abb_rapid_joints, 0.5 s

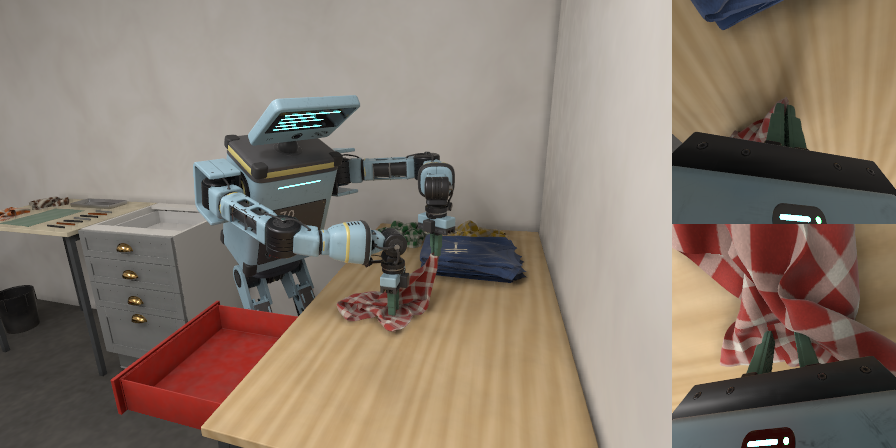R joints 98 -4 -88 57 75 -84 31, 547 52 842, 1 0 -100, -50 87 -1, 28. L joints 117 44 -96 94 92 -87 -41, 537 252 965, 1 0 -100, 100 1 1, 3. Torso joints 439. Base. Camera 1352 -737 1448, -77 57 -29, 60 80 -5
T_ROB_R: MoveAbsJ [97.8,-3.6,-87.9,57.2,75.0,-84.0,31.2], vmax, fine, tool0;
T_ROB_R: g_MoveTo 28.3;
T_ROB_L: MoveAbsJ [116.9,44.4,-95.6,93.7,92.2,-86.7,-40.5], vmax, fine, tool0;
T_ROB_L: g_MoveTo 2.6;
Set_torso [438.5];
Set_base [0.0,0.0,0.0];

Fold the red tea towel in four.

T_ROB_R: MoveAbsJ [97.4,-3.8,-88.1,56.7,74.7,-83.6,31.0], vmax, fine, tool0;
T_ROB_L: MoveAbsJ [116.9,44.4,-95.6,93.6,92.3,-86.8,-40.5], vmax, fine, tool0;
T_ROB_L: g_MoveTo 0.3;
